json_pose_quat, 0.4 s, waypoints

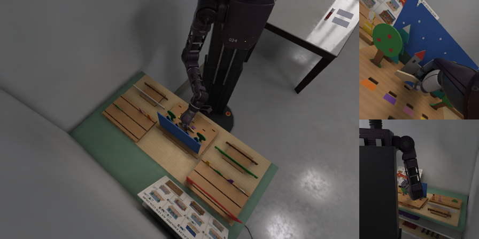R 411 -195 936, 17 -9 -98, 84 -51 19, 0, tips 12 33 105, 21 44 105, 4 45 105, -9 36 47, -19 35 42. Base. Camera 846 -175 1953, -42 -6 -90, -14 99 0
{"arm": {"position": [0.411, -0.195, 0.936], "rotation": [0.082, 0.869, 0.486, 0.051], "gripper": 0.000, "thumb": [0.012, 0.033, 0.105], "index": [0.021, 0.044, 0.105], "middle": [0.004, 0.045, 0.105], "ring": [-0.009, 0.036, 0.047], "little": [-0.019, 0.035, 0.042]}, "base": [0.000, 0.000, 0.000]}

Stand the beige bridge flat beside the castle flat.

{"arm": {"position": [0.411, -0.197, 0.932], "thumb": [0.013, 0.046, 0.100], "index": [0.018, 0.039, 0.103], "middle": [0.005, 0.040, 0.102], "ring": [-0.008, 0.035, 0.048], "little": [-0.018, 0.035, 0.043]}}
